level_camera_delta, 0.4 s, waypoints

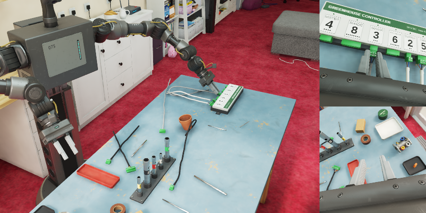R -346 765 927, 52 71 -48, -68 0 -74, 33. L 324 928 1681, 61 71 -34, -48 0 -87, 15. Base. Camera 966, -1 52 85, 100 2 0

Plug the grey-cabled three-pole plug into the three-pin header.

R501500499500500500500 L512502494498500497485 B500500500
